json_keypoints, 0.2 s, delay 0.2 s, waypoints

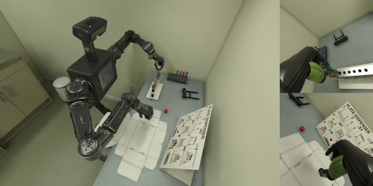R 414 -104 172, 0 0 -100, 94 33 0, 28, tips 15 17 124, 15 76 125, 6 43 74, -10 40 66, -21 39 59. L 385 369 227, 3 1 -100, -95 -32 -3, 3, tips 16 -34 124, 16 -59 126, 6 -45 63, -10 -43 56, -22 -42 51. Base. Camera 524 -580 897, -22 66 -72, 95 32 1
{"right": {"points": [414.3, -104.1, 292.0, 391.6, -112.1, 172.1, 436.5, -96.1, 172.0], "thumb": [15.2, 17.1, 124.4], "index": [14.8, 76.2, 125.3], "middle": [6.2, 43.3, 73.9], "ring": [-9.7, 39.9, 65.8], "little": [-21.2, 38.6, 59.4]}, "left": {"points": [381.2, 367.1, 347.1, 374.1, 365.2, 226.8, 395.9, 372.7, 227.6], "thumb": [15.9, -34.0, 123.8], "index": [16.3, -59.1, 125.7], "middle": [6.4, -44.9, 62.6], "ring": [-10.2, -42.6, 56.1], "little": [-22.0, -42.3, 50.8]}, "base": [0.0, 0.0, 0.000]}

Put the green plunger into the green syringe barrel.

{"right": {"points": [414.6, -104.0, 291.5, 391.5, -112.2, 171.5, 437.1, -96.0, 171.4], "thumb": [15.0, 16.3, 124.4], "index": [15.5, 76.4, 125.3], "middle": [6.2, 43.4, 73.1], "ring": [-9.8, 40.8, 65.3], "little": [-20.6, 38.6, 57.9]}, "left": {"points": [380.4, 367.4, 341.1, 375.5, 365.7, 220.8, 394.4, 372.2, 221.6], "thumb": [17.0, -43.0, 121.0], "index": [16.8, -50.9, 122.1], "middle": [6.3, -44.9, 63.4], "ring": [-10.5, -42.1, 55.7], "little": [-21.7, -42.4, 50.6]}, "base": [0.0, -0.1, 0.000]}
